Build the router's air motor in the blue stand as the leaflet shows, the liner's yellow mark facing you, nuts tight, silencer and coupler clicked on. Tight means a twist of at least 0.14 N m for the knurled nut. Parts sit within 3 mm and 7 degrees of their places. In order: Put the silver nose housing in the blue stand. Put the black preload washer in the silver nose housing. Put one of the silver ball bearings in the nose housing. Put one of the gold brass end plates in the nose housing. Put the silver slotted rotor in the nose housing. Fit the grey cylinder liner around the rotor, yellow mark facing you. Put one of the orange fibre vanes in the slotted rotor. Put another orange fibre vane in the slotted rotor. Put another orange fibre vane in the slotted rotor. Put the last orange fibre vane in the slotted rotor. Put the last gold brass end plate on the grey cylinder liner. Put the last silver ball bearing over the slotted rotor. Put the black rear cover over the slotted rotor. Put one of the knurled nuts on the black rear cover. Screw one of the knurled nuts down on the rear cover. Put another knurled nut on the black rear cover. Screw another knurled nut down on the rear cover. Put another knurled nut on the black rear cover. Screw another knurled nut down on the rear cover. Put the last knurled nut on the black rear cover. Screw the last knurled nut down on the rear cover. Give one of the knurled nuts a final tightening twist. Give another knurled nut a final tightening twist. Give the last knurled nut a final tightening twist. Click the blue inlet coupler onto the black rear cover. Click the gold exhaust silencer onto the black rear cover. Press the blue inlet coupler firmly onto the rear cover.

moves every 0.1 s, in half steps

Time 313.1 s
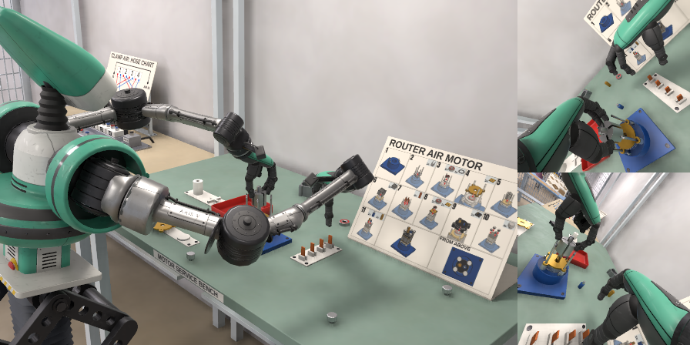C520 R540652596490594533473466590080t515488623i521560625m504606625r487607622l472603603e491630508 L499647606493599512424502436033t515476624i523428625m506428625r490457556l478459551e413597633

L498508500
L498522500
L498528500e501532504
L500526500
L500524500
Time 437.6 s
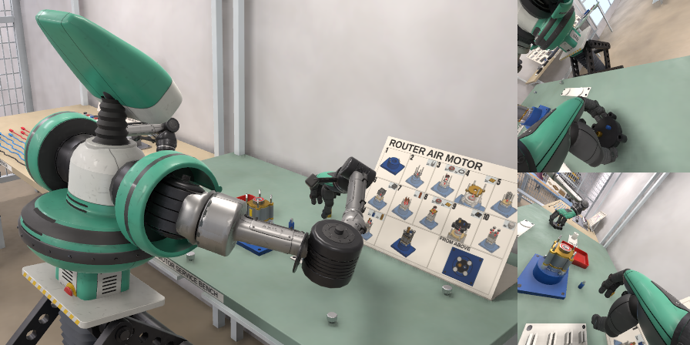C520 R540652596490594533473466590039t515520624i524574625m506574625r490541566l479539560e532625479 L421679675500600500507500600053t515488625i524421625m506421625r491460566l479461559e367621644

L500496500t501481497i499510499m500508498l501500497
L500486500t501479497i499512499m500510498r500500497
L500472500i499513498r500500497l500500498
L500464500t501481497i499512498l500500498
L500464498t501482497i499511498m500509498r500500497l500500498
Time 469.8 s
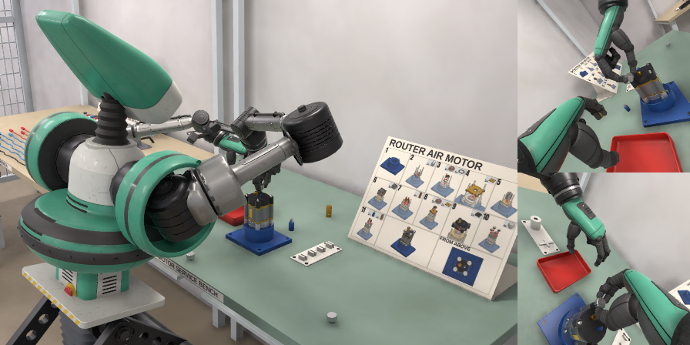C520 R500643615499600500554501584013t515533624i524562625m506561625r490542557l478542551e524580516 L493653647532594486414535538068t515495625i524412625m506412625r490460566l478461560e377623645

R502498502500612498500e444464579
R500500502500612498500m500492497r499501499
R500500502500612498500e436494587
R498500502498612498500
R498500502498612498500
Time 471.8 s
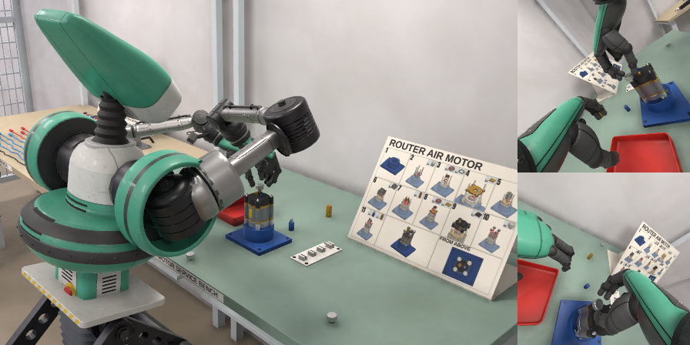C520 R499642616500600499593500537028t514526624i524569626m506569626r490542559l478540554e515581534 L493653647532594486414535538068t515495625i524412625m506412625r490460566l478461560e377623645

R502498500500388502500r500499504l500500502
R502498498500388502500r500501503l500500502e556526411
R500500498502390502500r500500502
R500500498502396502500r500500502l501500502
R502498500502404502500e525536456
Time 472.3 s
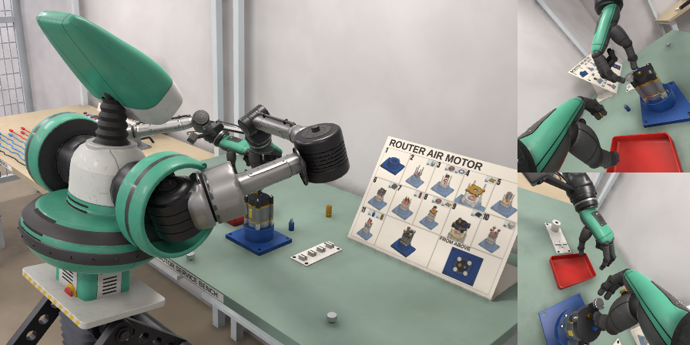C520 R500641615501600499517500599029t515525624i524569626m506569626r490541564l478540557e529589514 L493653647532594487414535538068t515495625i524412625m506412625r490460566l478461560e377623645

R502498500499408504500r500500502l501500502
R502498502499408504500
R502502502499406504500r500499501e505548517
R502502502500404502500l500499501
R502500502500400502500
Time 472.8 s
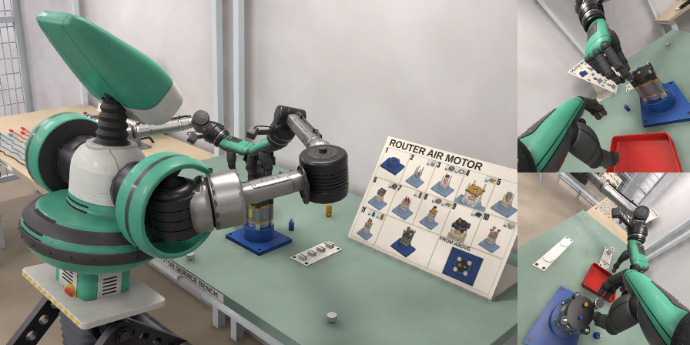C520 R500641616501600500434501575029t515525624i524569626m506569626r490540566l479539559e531600516 L493653647532594486414534538068t515495625i524412625m506412625r490460566l478461560e377623645

R500500500499394504500e471530574
R498504500499390504500
R498504502498390502500
R498508502498394502500
R498504502498430502500
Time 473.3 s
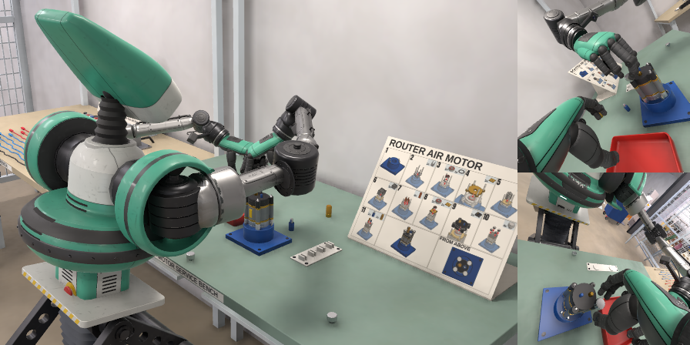C520 R500643616499600501401499488029t515525624i524569626m506569626r490540566l478539560e518606539 L493653647532594486414535538068t515495625i524412625m506412625r490460566l478461560e377623645

R498502500498474500500
hold
R501500496498500498500
Rt500502500i500496500m501497500
Rt500505500i500494500m501494500
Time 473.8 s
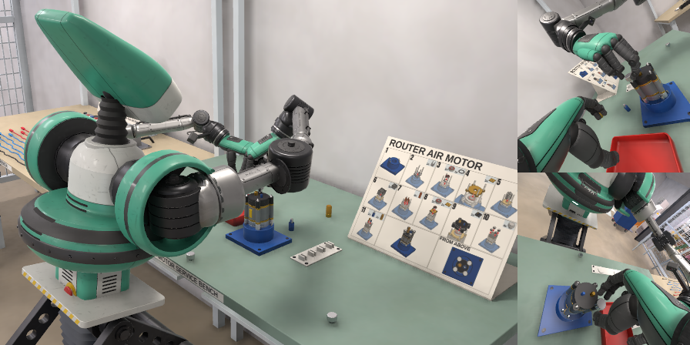C520 R500643616500600500402500482027t515526624i524567626m506568626r490540566l478539560e515605543 L493653647532594486414535538068t515495625i524412625m506412625r490460566l478461560e377623645

R500502500i500494500
R500502500t500504500i500493500m500494500
Rt500504500m500495500
Rt500504500i500498499m500499499
R502500500500506500500t500502500
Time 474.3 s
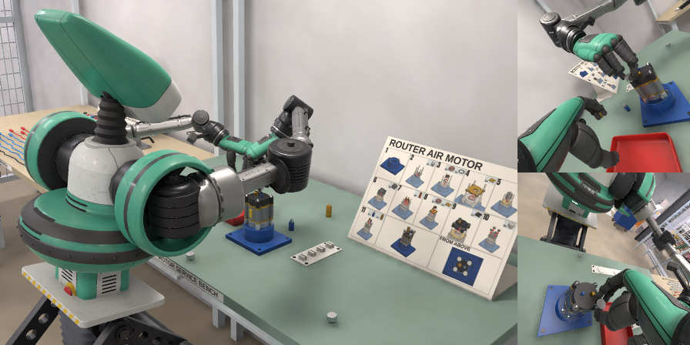C520 R500643616500600500401500483017t515531625i524562626m507563626r490540566l478539560e515606543 L493653647532594486414535538068t515495625i524412625m506412625r490460566l478461560e377623645

R502502498500542500500t501506498i499494498m499495498r500500499l501500499e537498458
R500500498500584498500t501512496i498490498m499490497r500500497l501500497
R501498496502606498500t502518493i498487496m499489496
R502498498502612500500t502518494r500500497l501500497e555486396
R502498498502610500500t503517494r500500497l501501497
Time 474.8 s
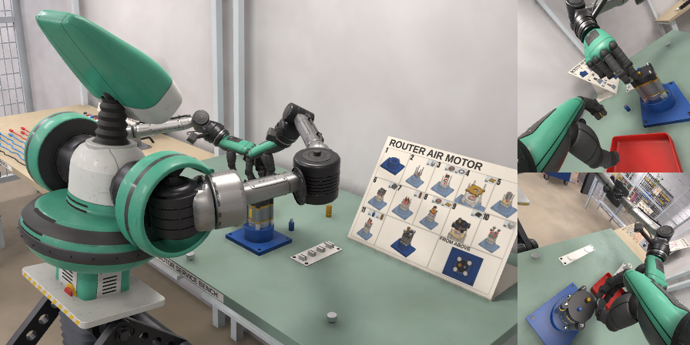C520 R500643616500600499421501561012t514533624i525560625m506561625r490540563l479539556e528604524 L493653647532594486414535538068t515495625i524412625m506412625r490460566l478461560e377623645

R500498498502606498500
R500498498502600498500t503516495i497490497r500500497l500500498e511448445
R502498498504594501500r500501497l500500498
R502498498502590498500
R502498498500590498500t503514495m500492497r500501497l500501498
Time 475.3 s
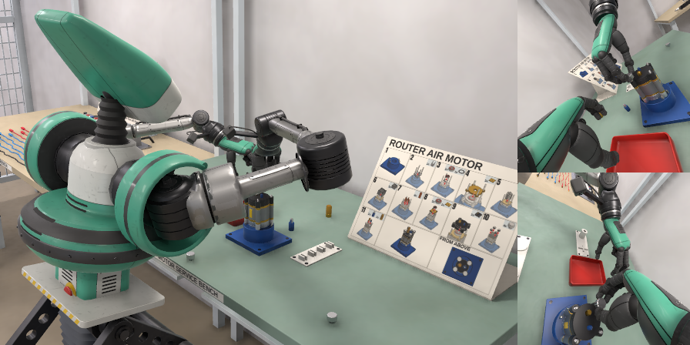C520 R500643616500600499499501600013t514533624i525560626m506561625r490541559l479540553e530592511 L493653647532594486414535538068t515495625i524412625m506412625r490460566l478461560e377623645

R500498500500594498500e487474524
R500498500500600498500t502513496i498490497m500493497r500501498
R500500500501606496500t502513496l500501499e465468565
R500500500501610496500i498491497r500501499
R500498500500612498500t502513496m500494498r499501499l500501499e445476585
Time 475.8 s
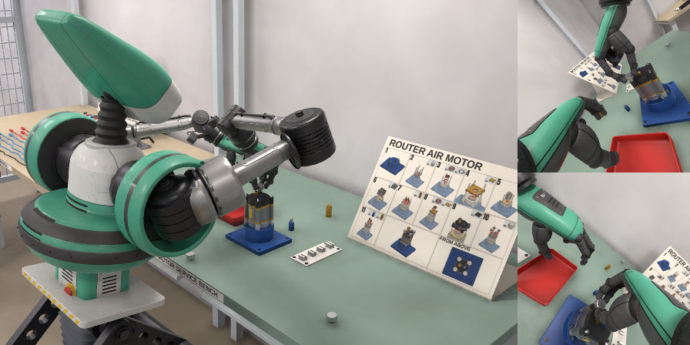C520 R499644616499600500582501557013t515532624i525559626m506560625r490542556l478541551e523584525 L493653647532594486414535538068t515495625i524412625m506412625r490460566l478461560e377623645

R498500500500612498500
R498500500498612498500e431490584
R498500500498612498500
R496500499500608498500t502512497i498493498r500501500
R496500499500572498500m499495498
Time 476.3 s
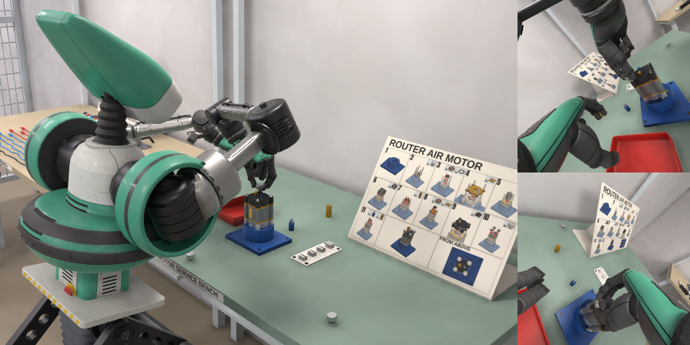C520 R499644616500600500591500460013t514532624i525560626m507561626r490543556l478542551e506585546 L493653647532594486414535538068t515495625i524412625m506412625r490460566l478461560e377623645

R496500499
R496500497500504500500t503511497i498492497
Rt503510497m500495498
R498500500t502510497
hold
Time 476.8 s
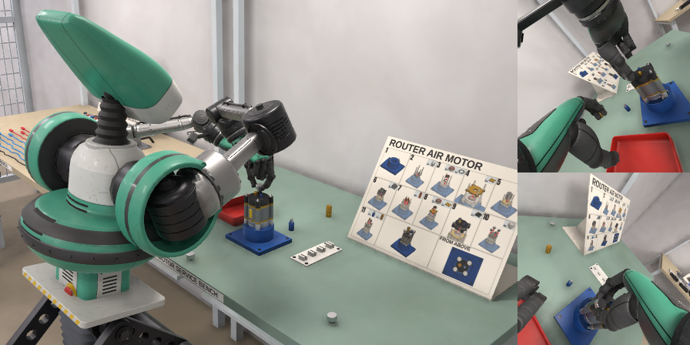C520 R499644616500600500589500454013t515532624i524560626m506561626r490543556l478542551e504586548 L493653647532594486414535538068t515495625i524412625m506412625r490460566l478461560e377623645

Rt502511497
Rt501508498i498494498m500496498
Rt500502500i500498500m500499500e506508499
R498498500t500499500i500501500m500501500
R498496500t500499500i500501500m500501500
R498496500500488500500t500498500i500502500m500502500
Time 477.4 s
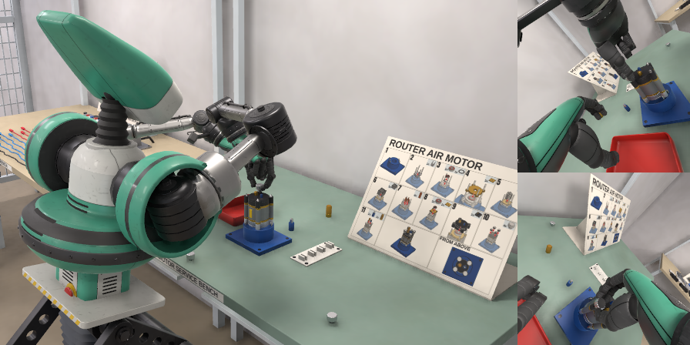C520 R499644616500600500589500454017t515531624i525562626m506563626r490543556l478542551e505587548 L493653647532594486414535538068t515495625i524412625m506412625r490460566l478461560e377623645

R502492498500448502500t500497500i500502500m500502500e519462467
R504490499500408502500t500494500i500507499m500507499r500499502l500499501e536446442
R503490496500392502500i499506499r500497503l500499504e558470424
R503496496500390502500m500504499r500498506l501498506
R504498499500388502500i499501500r500500504
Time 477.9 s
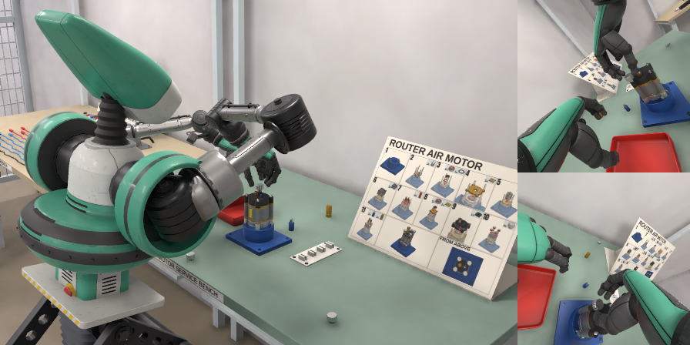C520 R499642616500600499595500531029t515525624i524569625m506569625r490540559l478540554e516580533 L493653647532594486414535538068t515495625i524412625m506412625r490460566l478461560e377623645

R502498498500388502500r500500503l500500502e560514412
R500500498502390502500r500500502l500500502
R498498498502390502500r500500502l501499502
R500500498502396502500r500500502l501499503
R502500500502404502500r500500502e524538460
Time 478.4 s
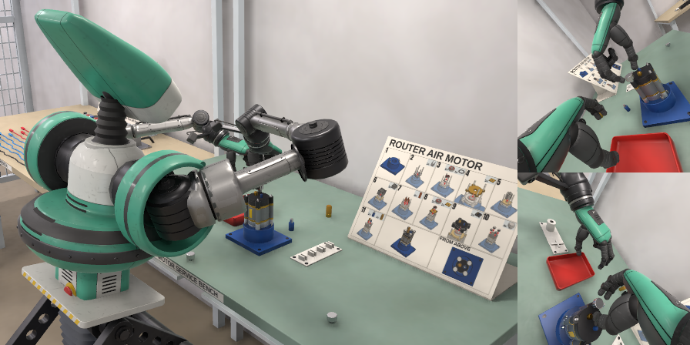C520 R500641615500600499522501597029t515525624i524569625m506569625r490541564l479539558e529589513 L493653647532594487414535538068t515495625i524412625m506412625r490460566l478461560e377623645

R504500503500408502500r500500502
R502498502500408502500
R502498500499406504500e504550519
R502500500499402504500
R502500502499398504500e482538560
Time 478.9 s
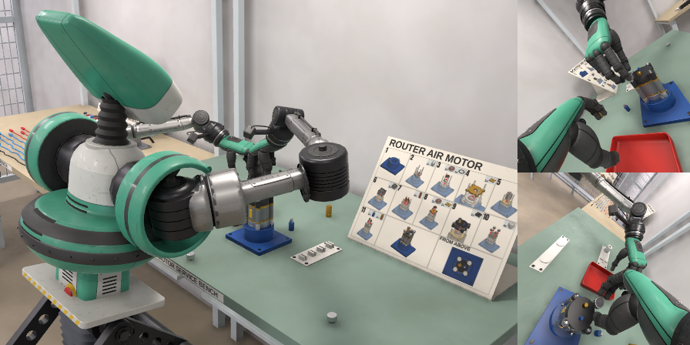C520 R500641616501600499439501579029t515525624i524569625m506569625r490541566l479539560e530600516 L493653647532594487414534538068t515495625i524412625m506412625r490460566l478461560e377623645

R500502502499394504500
R500502502500390502500
R498508500498390502500
R498508502498400502500
R498504500498440502500e454492560
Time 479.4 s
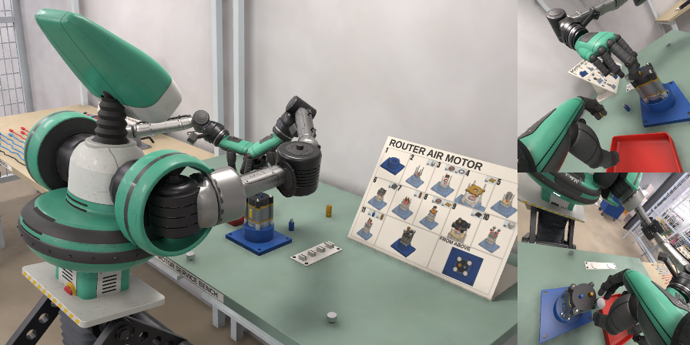C520 R500643616500600501400500492029t515525624i524569625m506569625r490541566l479539560e518605540 L493653647532594486414535538068t515495625i524412625m506412625r490460566l478461560e377623645

R498500498498480500500
hold
hold
R500502500t500503500i500496500m500498500
R500504502t500505500i500495500m500492500
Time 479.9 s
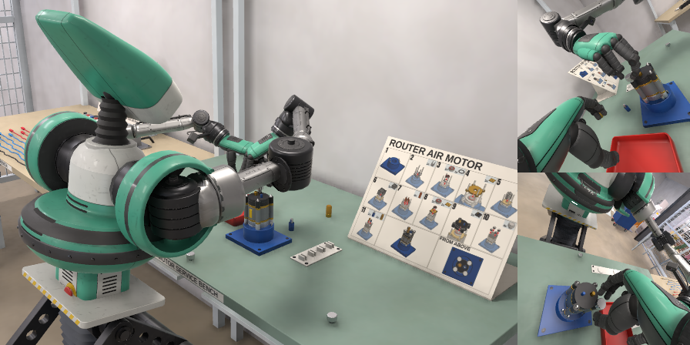C520 R500643616500600500401500483028t515525624i524568625m506569625r490541566l479539560e515604542 L493653647532594487414535538068t515495625i524412625m506412625r490460566l478461560e377623645

Ri500495500m500490500
Rt500504500i500495500m500496500
R500500498t500504500i500495500m500501500
R502500498500506500500i500498500
R502502498500546498500t500504500
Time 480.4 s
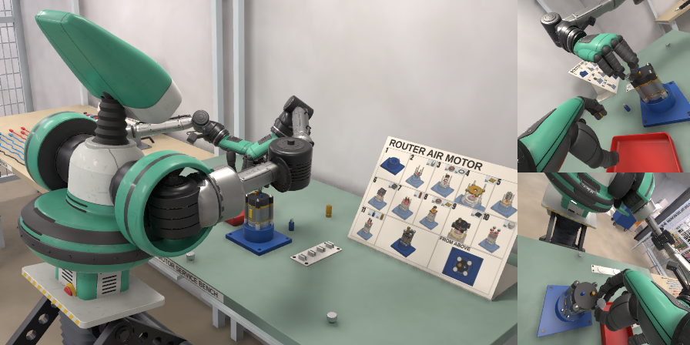C520 R500643616500600500401500485017t515531624i524563626m506564625r490541566l479539560e516605542 L493653647532594486414535538068t515495625i524412625m506412625r490460566l478461560e377623645

R500502498500588498500t501506498i499495498m500495498l500500499e563504416
R501498496502608500500t502512496i498491497m500492497r500500497l500500498
R500496498502612500500t502517493i498487496m500489496l501500497e552484400
R500498498502610500500i498488496r500500497
R500496498502608500500t502516494i498488496r500500497l501501497e523452425
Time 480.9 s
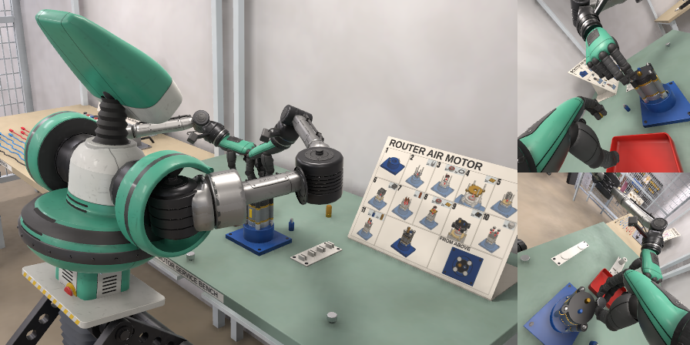C520 R500644616501600499429501571013t515534623i524562626m507562625r490541563l479539557e530602519 L493653647532594486414535538068t515495625i524412625m506412625r490460566l478461560e377623645

R500496498502602500500e506430446
R500496498502594498500r500500497l500500498
R500496498502590498500r500500497l500500498
R500496500502590498500
R500496500502590498500t503517494r500501497l500501498e473446525
